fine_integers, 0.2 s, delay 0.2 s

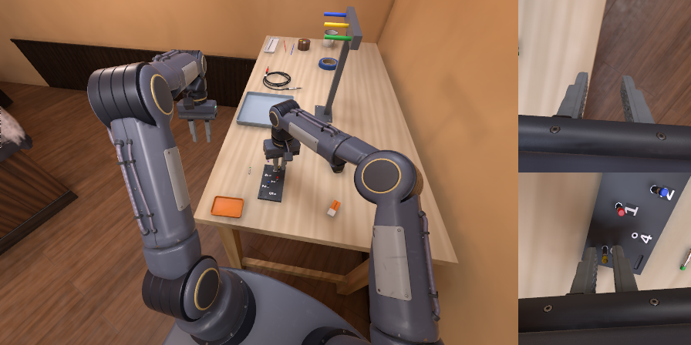R 518 170 36, 0 0 -100, -58 81 0, 16. L 449 427 133, -25 -10 -96, -37 93 0, 36. Camera 42 33 626, 56 26 -79, 41 -91 0
51779,17030,3593,-9619,29905,-77,1597,44872,42723,13296,5456,-28215,732,3567

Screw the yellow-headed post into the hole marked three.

51773,17080,3641,-9530,29899,-66,0,44873,42725,13292,5455,-28215,731,3567
